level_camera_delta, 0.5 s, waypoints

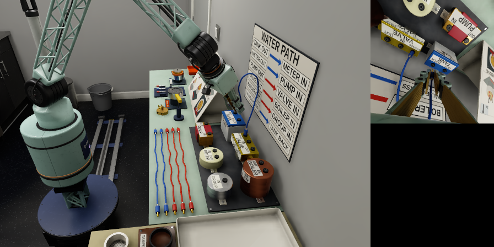R 221 530 932, 50 82 29, -51 1 86, 13. Camera 701, 0 55 84, 100 0 0

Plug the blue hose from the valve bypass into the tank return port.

R500502500500500500487
